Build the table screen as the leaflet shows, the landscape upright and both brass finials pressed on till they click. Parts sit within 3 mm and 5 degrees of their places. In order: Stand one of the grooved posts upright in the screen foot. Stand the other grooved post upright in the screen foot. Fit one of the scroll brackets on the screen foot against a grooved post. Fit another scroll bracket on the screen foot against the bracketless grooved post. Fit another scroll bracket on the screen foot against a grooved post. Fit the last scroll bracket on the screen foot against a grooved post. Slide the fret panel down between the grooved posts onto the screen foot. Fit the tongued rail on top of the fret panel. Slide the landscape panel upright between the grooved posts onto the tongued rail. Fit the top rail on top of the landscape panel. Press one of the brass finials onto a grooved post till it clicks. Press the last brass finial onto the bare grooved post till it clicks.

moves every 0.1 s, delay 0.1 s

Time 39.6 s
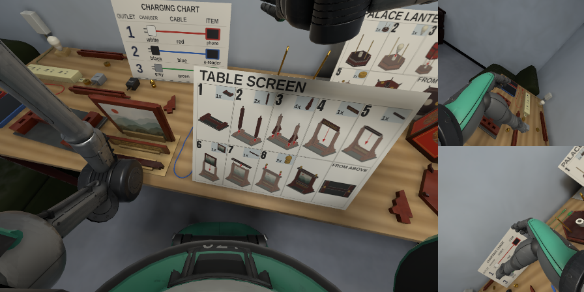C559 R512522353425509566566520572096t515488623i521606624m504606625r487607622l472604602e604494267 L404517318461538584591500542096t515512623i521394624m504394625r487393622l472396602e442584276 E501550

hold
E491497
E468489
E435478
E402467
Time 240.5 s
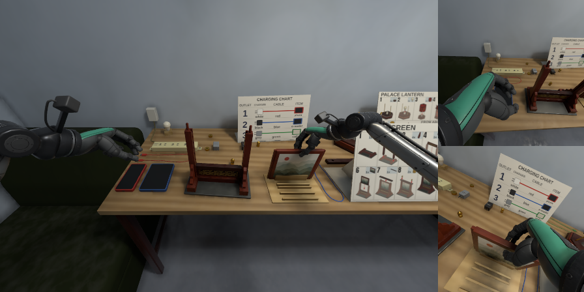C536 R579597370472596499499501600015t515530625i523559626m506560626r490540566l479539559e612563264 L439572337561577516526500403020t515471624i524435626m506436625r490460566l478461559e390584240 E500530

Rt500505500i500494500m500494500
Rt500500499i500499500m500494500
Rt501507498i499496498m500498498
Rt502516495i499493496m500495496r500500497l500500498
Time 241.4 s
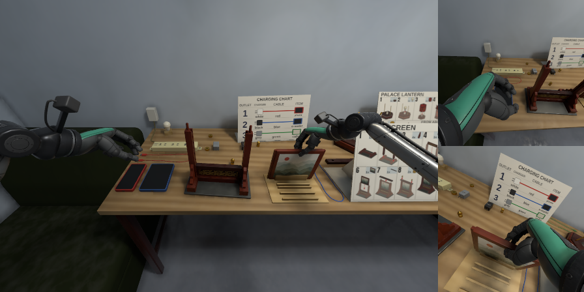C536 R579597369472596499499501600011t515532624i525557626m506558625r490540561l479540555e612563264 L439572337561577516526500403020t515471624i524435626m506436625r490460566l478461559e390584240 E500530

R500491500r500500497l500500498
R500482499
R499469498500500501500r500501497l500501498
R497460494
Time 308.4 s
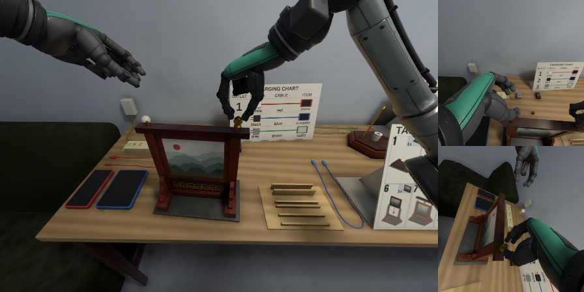C539 R509539329499600504409497542028t515525624i525565625m506572624r490542559l478541553e588545287 L450524335562576517526500403039t515480625i524427626m506427625r490460566l479461560e376532248 E500530

R492491544499483499500t500491500i499513500m501507501l501499505 L447500501
R493494545499483499500i500506500m500499500r500500504l500500503 L448500501
R494497544499483499500i500501500r500500502l500500503 L449499500
R494508539500484499500m500498500r500500502 L455499499
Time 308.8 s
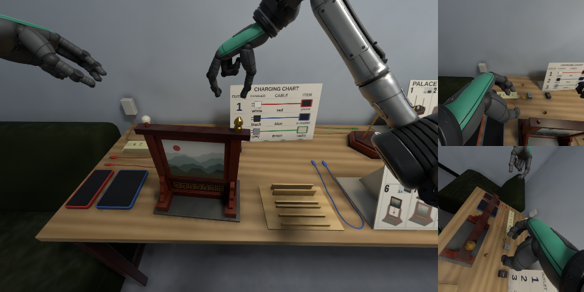C539 R506537348499600500401499517046t515516624i524578625m506578625r490541564l478540557e573536293 L428524335563576517526500403039t515480625i524427626m506427625r490460566l479461560e373533237 E500530

R494523533500485499500 L464500499
R496538522501489500500l500500501 L474500500
R498547512501492500500r500499501 L483500501
R499551508500494499500l501500501 L492500500
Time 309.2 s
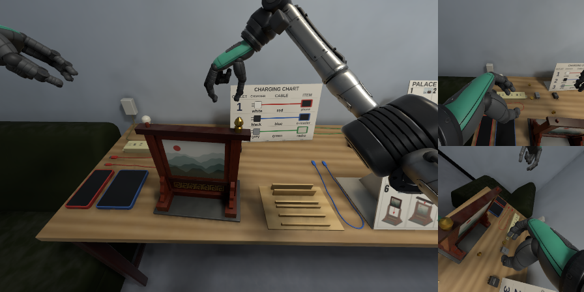C539 R504551357500600499400500499046t515516624i524577625m506577625r490541565l478540559e564538295 L416524335563576517526500403039t515480625i524427626m506427625r490460566l479461560e373533233 E500530

R499551506500495499500
R498551505500495500500
R498551504500496500500e501521498
R497551501500497500500
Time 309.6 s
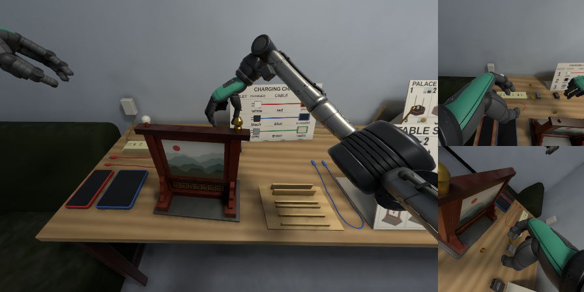C539 R503573359500600499400500492046t515516624i524577625m506577625r490540566l479539559e563547294 L415524335562576517526500403039t515480625i524427626m506427625r490460566l479461560e372533232 E500530

R499551498
R498550496
R498549496
R498540496
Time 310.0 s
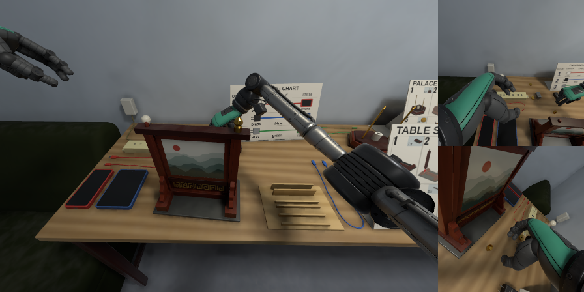C540 R502595358500600499400500490046t515516624i524577625m506577625r490540566l479539559e564558292 L415524335562576517526500403039t515480625i524427626m506427625r490460566l479461560e372533233 E500530

R500529497
R500517498
R500509499
R500504499
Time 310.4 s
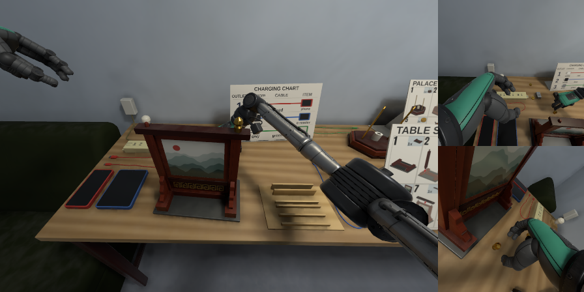C540 R502604357500600499400500490046t515516624i524577625m506577625r490540566l479539559e564562290 L415524335562576517526500403039t515480625i524427626m506427625r490460566l479461560e372533233 E500530

hold
hold
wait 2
R500505497500499500500t500505500i500496500m500495500
R499512494
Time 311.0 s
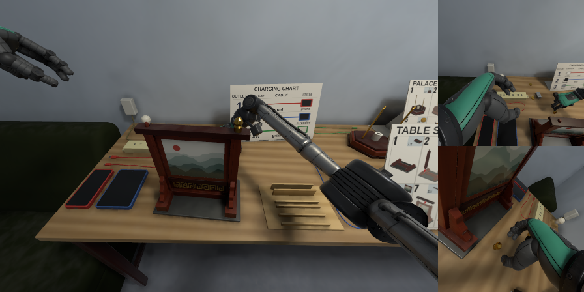C540 R502606356500600499401500490042t515518624i524576625m506575625r490540566l479539559e565563290 L415524335562576517526500403039t515480625i524427626m506427625r490460566l479461560e372533233 E500530

R499519493500499500500i500496500m500495500
R500521494t500504500i500496500m500495500
R500518497i500496500m500495500
R500513499t500503500i500496500m500495500
